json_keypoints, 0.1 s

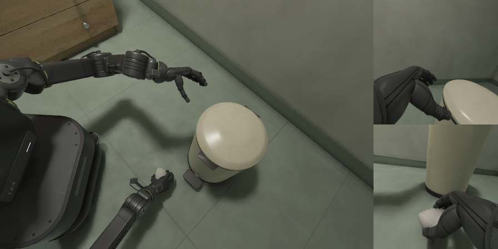R 507 38 57, -8 55 -83, 95 30 10, 52, tips 14 9 105, 17 69 105, 3 78 106, -10 80 102, -23 75 92. L 621 250 428, 66 -48 -57, -66 -73 -15, 70, tips 12 2 105, 18 -80 106, 3 -80 106, -11 -81 102, -23 -82 89. Camera 558 -106 925, 7 42 -90, 100 2 8
{"right": {"points": [516.9, -28.1, 157.0, 473.2, 27.5, 53.6, 541.2, 48.7, 61.1], "thumb": [14.3, 8.9, 104.8], "index": [17.4, 68.7, 105.5], "middle": [2.9, 77.8, 105.5], "ring": [-10.5, 80.2, 102.2], "little": [-23.3, 75.0, 91.7]}, "left": {"points": [542.1, 307.7, 497.1, 591.7, 216.9, 421.6, 651.1, 282.8, 434.7], "thumb": [12.5, 2.0, 104.7], "index": [17.6, -80.2, 105.7], "middle": [3.0, -80.3, 105.5], "ring": [-10.8, -80.8, 102.3], "little": [-23.1, -81.8, 89.0]}}

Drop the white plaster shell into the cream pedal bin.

{"right": {"points": [517.7, -28.4, 168.2, 481.1, 29.4, 65.7, 534.9, 46.3, 71.6], "thumb": [13.1, 19.4, 104.0], "index": [17.1, 67.3, 105.4], "middle": [3.2, 71.1, 105.3], "ring": [-10.3, 78.4, 102.5], "little": [-22.3, 75.1, 91.7]}, "left": {"points": [542.1, 307.6, 497.2, 591.6, 216.7, 421.6, 651.2, 282.8, 434.8], "index": [17.6, -80.4, 105.7], "middle": [3.0, -80.5, 105.5], "ring": [-10.7, -80.9, 102.3], "little": [-23.0, -81.2, 90.1]}}
